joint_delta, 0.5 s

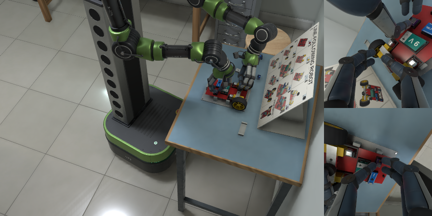R joints -22 1 96 11 -66 163, 468 -45 867, -12 -5 -99, -78 -61 13, 10, tips 0 -12 147, 12 16 147, -12 15 146. L joints -9 17 72 21 -101 -46, 560 4 893, 17 -77 -62, -60 42 -68, 12, tips 0 16 145, 12 -14 147, -12 -14 147. Torso joints 726. Base. Camera 863 -981 2059, -36 48 -80, 83 55 -5

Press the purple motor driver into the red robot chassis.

R501481530500489502499t500500500i500500500m500500499 L500501497498503499502t500502502i500500500m500500500 B500500500
